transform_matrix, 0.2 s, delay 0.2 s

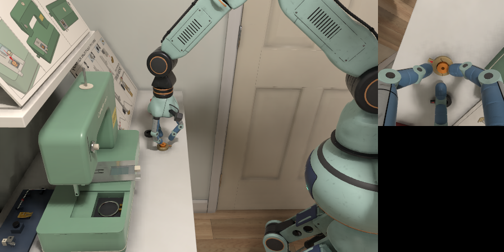R 514 36 43, -2 0 -100, 94 34 -1, 28, tips 0 -22 145, 19 11 145, -19 11 145. Base. Camera 226 793 576, 22 -83 -52, -96 -29 5
matrix: -0.338 0.941 -0.015 0.514 0.941 0.338 0.004 0.036 0.009 -0.013 -1.000 0.043; gripper: 0.028; thumb: 0.000 -0.022 0.145; index: 0.019 0.011 0.145; middle: -0.019 0.011 0.145
base: 0.000 0.000 0.000

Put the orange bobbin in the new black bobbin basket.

matrix: -0.338 0.941 -0.015 0.516 0.941 0.338 0.004 0.037 0.009 -0.013 -1.000 0.034; gripper: 0.017; thumb: 0.000 -0.016 0.145; index: 0.011 0.006 0.143; middle: -0.011 0.006 0.144
